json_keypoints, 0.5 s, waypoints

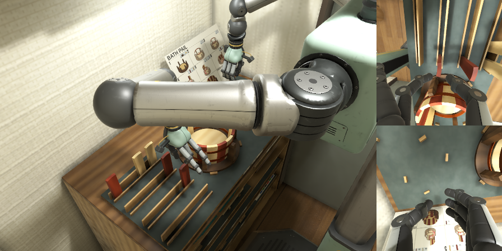R 562 -260 199, 0 0 -100, 3 100 0, 24, tips 0 -22 145, 23 20 146, 0 20 146, -23 20 146. L 434 231 169, -11 -1 -99, 99 5 -11, 26, tips 0 23 145, 23 -103 129, 0 -21 146, -23 -102 129. Base. Camera -62 683 951, 51 -52 -68, -74 -67 -5
{"right": {"points": [562.0, -260.5, 319.4, 561.7, -282.4, 199.3, 562.9, -238.3, 199.4], "thumb": [0.0, -21.9, 144.5], "index": [23.0, 19.8, 146.3], "middle": [0.0, 19.8, 146.5], "ring": [-23.0, 20.0, 146.2]}, "left": {"points": [447.8, 232.2, 288.6, 456.9, 232.2, 166.8, 411.5, 229.8, 172.0], "thumb": [0.0, 22.6, 145.1], "index": [23.0, -102.6, 129.1], "middle": [0.0, -20.8, 146.4], "ring": [-23.0, -102.4, 129.0]}, "base": [0.0, 0.0, 0.000]}

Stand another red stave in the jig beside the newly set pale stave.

{"right": {"points": [562.1, -260.6, 319.2, 561.7, -282.4, 199.2, 562.9, -238.2, 199.3], "thumb": [0.0, -22.1, 144.5], "index": [23.0, 19.9, 146.2], "middle": [0.0, 20.2, 146.4], "ring": [-23.0, 20.1, 146.2]}, "left": {"points": [446.4, 230.5, 276.8, 455.9, 230.6, 155.0, 410.4, 228.4, 160.1], "thumb": [0.0, 22.4, 145.0], "index": [23.0, -102.4, 130.0], "middle": [0.0, -21.4, 146.3], "ring": [-23.0, -103.3, 128.7]}, "base": [-0.1, 0.0, 0.001]}
